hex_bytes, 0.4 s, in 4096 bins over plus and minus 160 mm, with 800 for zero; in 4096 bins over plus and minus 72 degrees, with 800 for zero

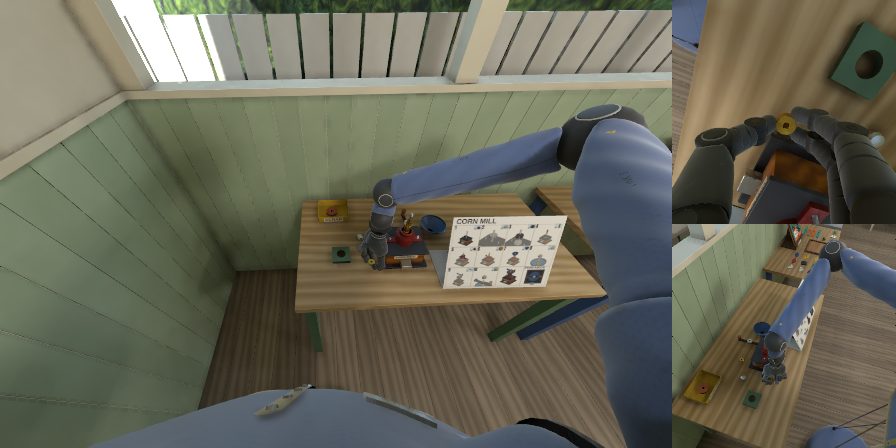R 146 790 509, -1 100 0, -42 -1 91, 17, tips 0 -20 176, 15 18 178, -15 19 178. Base. Camera 1615, 0 74 67, 100 0 0

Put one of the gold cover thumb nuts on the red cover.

51C92D3D08077FD705FCB800800800800800800800800800800800800
